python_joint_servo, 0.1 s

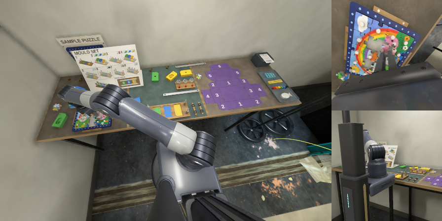R joints -59 74 32 -1 75 109, 415 562 65, 0 -1 -100, -77 -64 1, 10. Torso joints 524. Base. Camera 25 146 732, 46 -7 -88, -15 -99 0
arm.servo_j([-1.028, 1.285, 0.552, -0.019, 1.304, 1.910])
arm.gripper.move(0.010)
torso.move(0.524)
base.move(0.000, 0.000, 0.000)

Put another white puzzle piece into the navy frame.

arm.servo_j([-1.028, 1.290, 0.553, -0.019, 1.298, 1.911])
arm.gripper.move(0.006)
